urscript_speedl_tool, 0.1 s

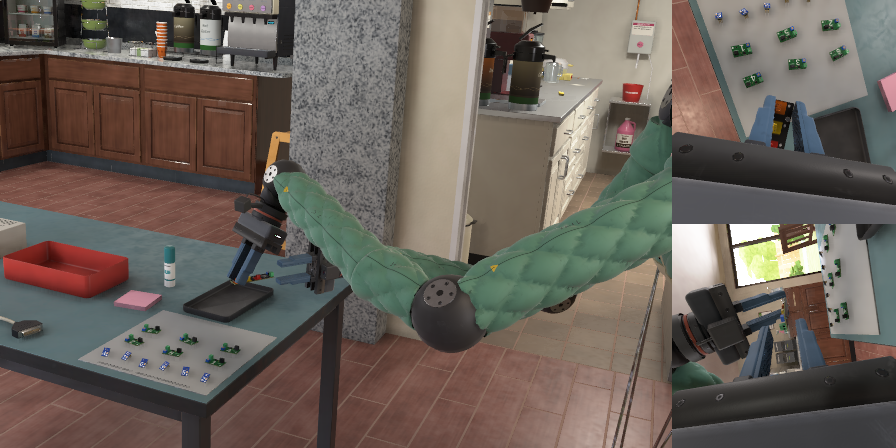R -78 545 1477, -81 -2 -59, -4 100 3, 28. L -164 535 1413, -40 88 -26, -61 -4 79, 21. Camera 667, 2 28 96, 100 -6 0

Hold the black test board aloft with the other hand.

speedl(in_tool([-0.001, 0.003, 0.098, 0.00, 0.00, 0.00]), a=5) # right
rq_move(191) # right
speedl(in_tool([0.000, 0.000, 0.000, 0.00, 0.00, 0.00]), a=5) # left
rq_move(255) # left
